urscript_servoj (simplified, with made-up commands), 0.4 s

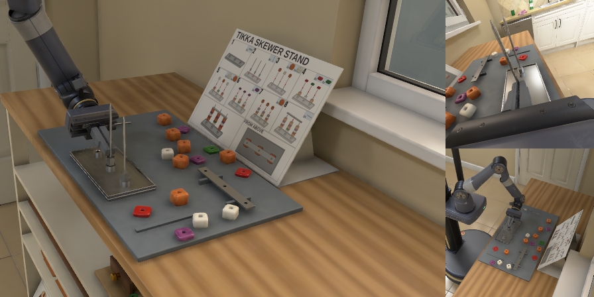R joints -24 55 94 -61 81 -30, 461 -31 68, 5 -92 -38, -100 -6 2, 4. Torso joints 532. Base. Camera 56 -1072 585, 51 75 -42, 84 -54 6
servoj([-0.4210, 0.9650, 1.6441, -1.0632, 1.4094, -0.5182])
rq_move(246)
set_torso([0.532])
set_base([0.000, 0.000, 0.0000])

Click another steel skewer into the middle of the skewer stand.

servoj([-0.4207, 0.9899, 1.6367, -1.0659, 1.4011, -0.5032])
rq_move(255)
set_base([0.000, 0.000, -0.0005])
